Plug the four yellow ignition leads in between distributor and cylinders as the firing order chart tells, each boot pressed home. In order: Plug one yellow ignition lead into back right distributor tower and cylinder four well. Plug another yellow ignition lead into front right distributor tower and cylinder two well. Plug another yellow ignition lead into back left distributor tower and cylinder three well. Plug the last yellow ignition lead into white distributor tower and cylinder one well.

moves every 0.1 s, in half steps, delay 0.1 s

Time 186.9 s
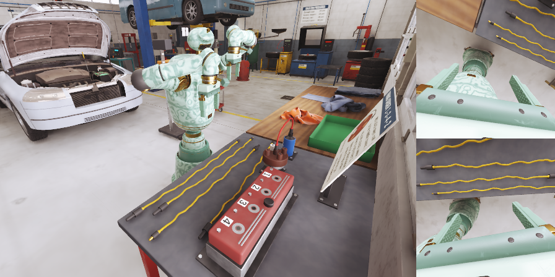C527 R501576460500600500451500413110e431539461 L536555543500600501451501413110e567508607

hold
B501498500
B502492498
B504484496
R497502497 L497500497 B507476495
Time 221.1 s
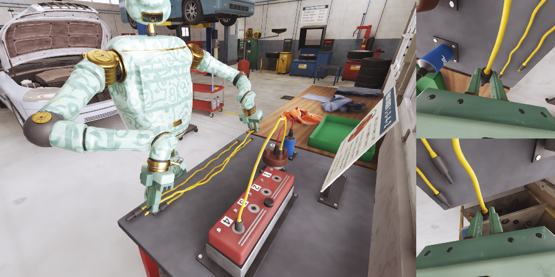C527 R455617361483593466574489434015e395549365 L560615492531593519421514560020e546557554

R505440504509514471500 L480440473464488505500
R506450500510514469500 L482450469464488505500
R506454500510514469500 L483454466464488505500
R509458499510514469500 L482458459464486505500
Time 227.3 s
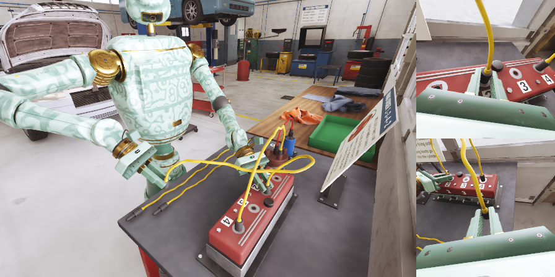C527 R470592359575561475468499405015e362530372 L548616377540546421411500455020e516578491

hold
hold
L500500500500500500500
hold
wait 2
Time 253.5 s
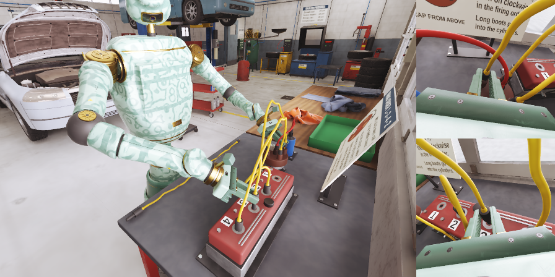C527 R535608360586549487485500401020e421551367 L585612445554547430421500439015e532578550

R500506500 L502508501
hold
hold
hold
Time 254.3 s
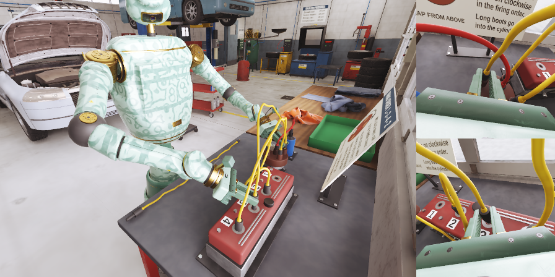C527 R535609360586548487485500401020e421553368 L585613445554547430421500439015e531579550

R500526500501500503500 L501522498
R500530500 L501526498
R500532500 L501530498
R500540500 L501534498
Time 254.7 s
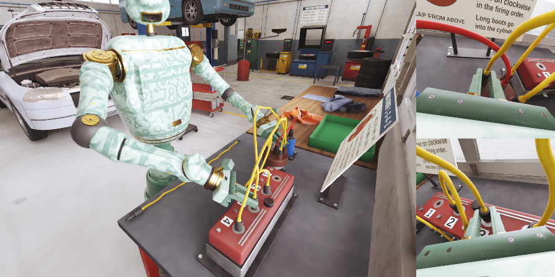C527 R535611360587548487485500401020e422555369 L585614445555545429421500439015e530580549

R500546500 L501538498
R500546500
hold
R499516502 L501532498
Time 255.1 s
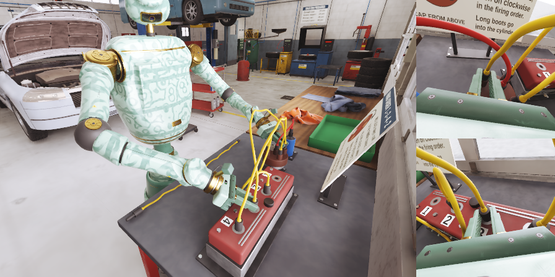C527 R535614360587547487485500401020e422558370 L585614445555544429421500439015e529581549

R499512502 L501526498
R499508502 L501520498
R499504502 L501514498
L501514498505500504500
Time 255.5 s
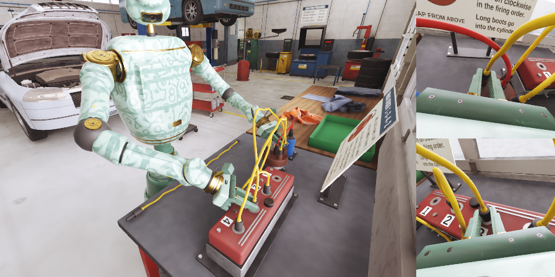C527 R536614360587548487485500401020e422558370 L585614444554546430421500439015e530580550

Le508494497
hold
hold
hold
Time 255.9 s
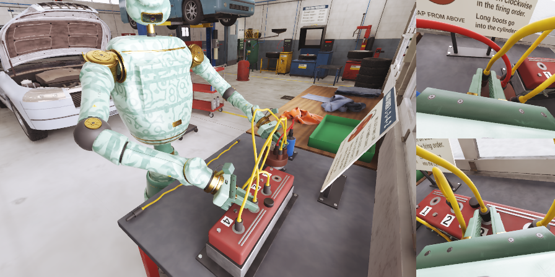C527 R536614360586548487485500401020e422557370 L585614444554546430421500439015e531579550

hold
L500500500500500500500
hold
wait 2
L501500498500500500510
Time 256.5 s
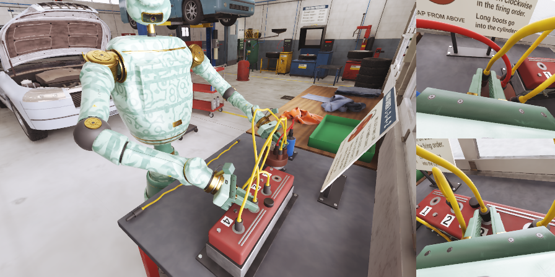C527 R536614360586549487485500401020e422557370 L585614444554547430421500439015e531579550

hold
hold
hold
hold
L499494502502500501500
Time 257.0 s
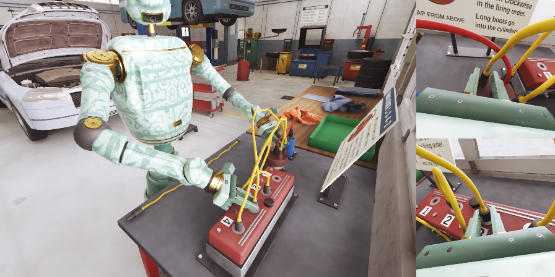C527 R536614360586549487485500401020e422557370 L586614444554547430421500439025e531579550

L499486502
L500476500502500501500
L500470500
L500476500
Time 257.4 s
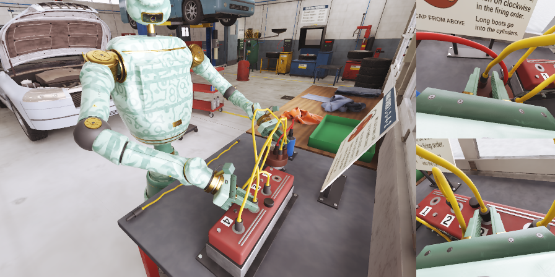C527 R536614360586549487485500401020e422557370 L586611444554548431421500439025e532578550

hold
hold
L500500500500500500487
hold
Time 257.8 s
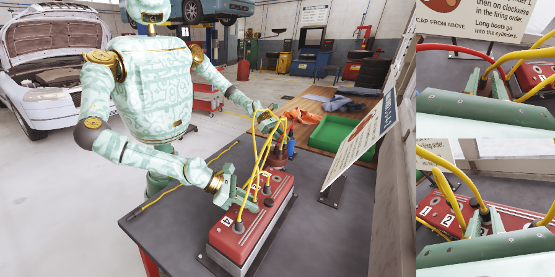C527 R536614360586549487485500401020e422557370 L586609444554548431421501439025e533577551

hold
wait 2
L499502502
L499506502
L500508500
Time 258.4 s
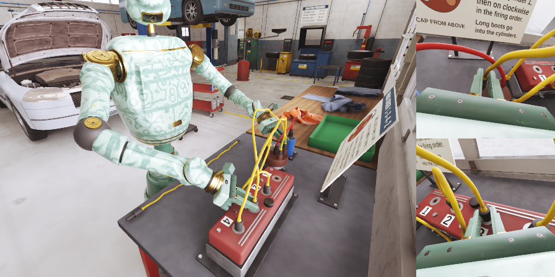C527 R536614360586549487485500401020e422557370 L586609444554548431421500439012e533577551

L500510500
L500514500
L500518500
L500522500
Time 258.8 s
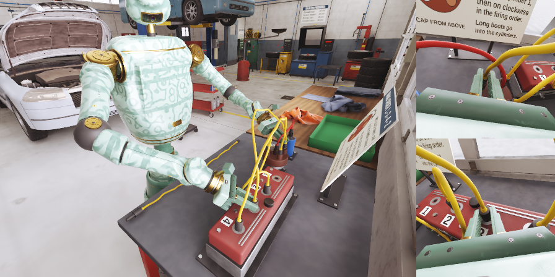C527 R536614360586549487485500401020e422557370 L586609444554547430421500439012e533577551

L500526500
L500526500
L499526502
L499528502
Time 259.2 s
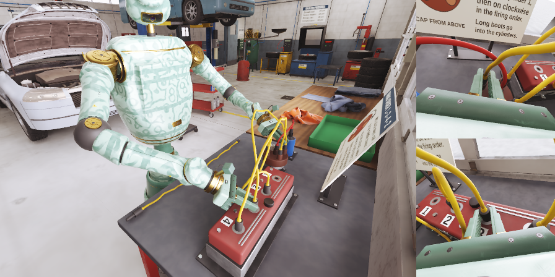C527 R536614360586549487485500401020e422557370 L586610444555546430421501439012e532578550

L499526502
L499518502
L499506502
L497502501
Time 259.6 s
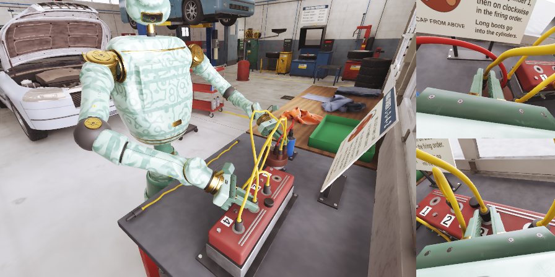C527 R536614360586549487485500401020e422557370 L586610444555546430421500439012e532579550

L497502501503500503500
hold
hold
R500500500500500500500
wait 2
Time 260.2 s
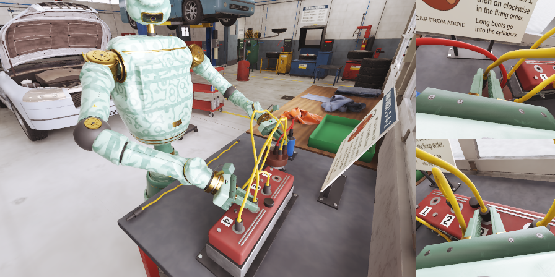C527 R536614360586549487485500401020e422557370 L586610444554547430421500439012e532578550

hold
R500500500500500500514 L499502502500500500513
hold
hold
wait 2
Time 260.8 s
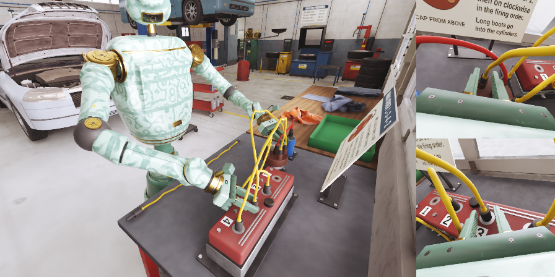C527 R536615360586549487485500401034e422557370 L586610444554547430421500439025e532578550

hold
R476486506 L484484520
R451472509499498502500 L470470540502500501500
R427456513498498506500 L453454561508504501500
R415448515496494511500 L446446569515510499500
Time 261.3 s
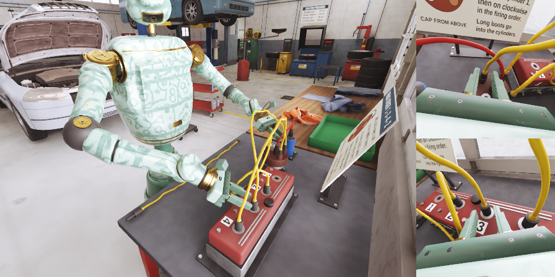C527 R529611361586549488486500401034e417555368 L581606450554548431421500439025e532577555

R408446516494492517500 L446450569524516499500
R406446515494490521500 L450460564532520500500
R406448515493488523500 L457480556535520498500
R404448517492486527500e437400491 L464498550535520498500
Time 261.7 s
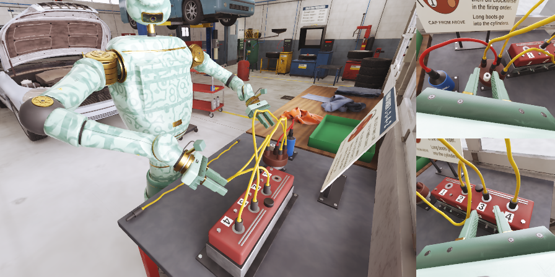C527 R510599364580559490492493401034e402540362 L571596464546560435414511450025e535563570

R403460518491484529500 L470514544534522500500
R409474521490484532500 L475520542534522500500
R417494520489484534500 L476524540535520498500
R431510518489482534500e472486506 L477526538535520498500
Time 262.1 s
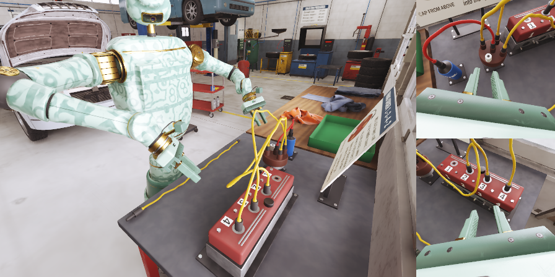C527 R491592368568573492505485401034e388524361 L564599473538575445408522467025e538553575

R438524517489482534500 L479526539537520499500
R443530515489482534500 L479528539534520500500
R446532513489484534500e504502500 L479528539534520500500
R447534516489484534500e505506498 L480526540535520498500
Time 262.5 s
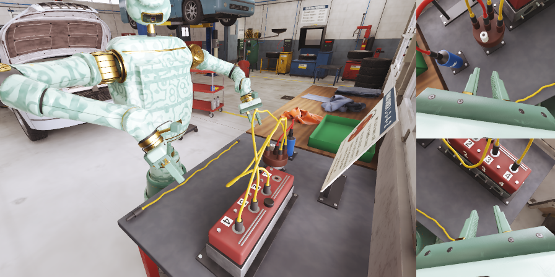C527 R478597371549587493521480404034e384522362 L560605481531587460405528488025e539550575

R447536516487484534500 L480526540535520498500
R447536514487482534500 L478528541535520498500
R447536514487484534500e517510496 L480526542534520500500
R447536514489484534500 L480526542534520500500
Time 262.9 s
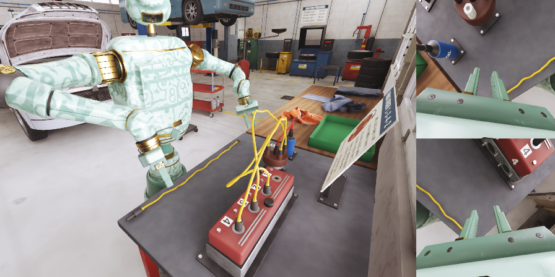C527 R467604374529595489538478410034e386522362 L555610490527594479405529510025e540550573

R448536512490484532500 L479528543535520498500
R448538512488484532500 L479530543533520498500
R446540513487484534500e529524496 L479534543533520498500
R446542513487484534500 L478538545535518498500
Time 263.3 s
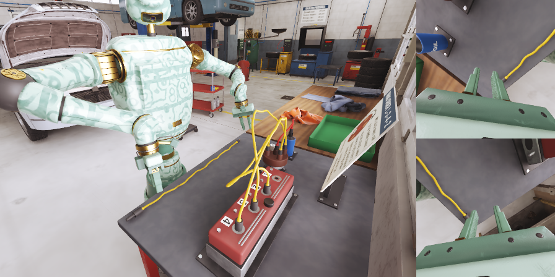C527 R456613377508598483553481417034e391525361 L551616499526597498408525531025e540552571

R446546513488484532500e529534498 L478540547535518498500
R446550513488484532500e535534498 L477542549535520498500
R443552515490484532500e538540502 L476546551535520498500
R446550513488484532500e535546505 L477546549532520500500
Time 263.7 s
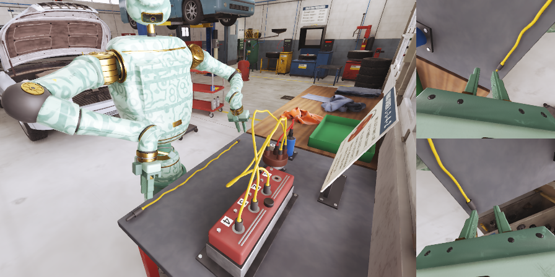C527 R444623379487596474566488426034e397532360 L546625509528594518414516549025e540556569

R448548512489484530500e529548507 L478542545530518499500
R454544513489486528500e526552510 L480538542529516498500
R462534509491490522500e520542510 L485530535524512499500
R474524507494492515500 L488522525517510500500
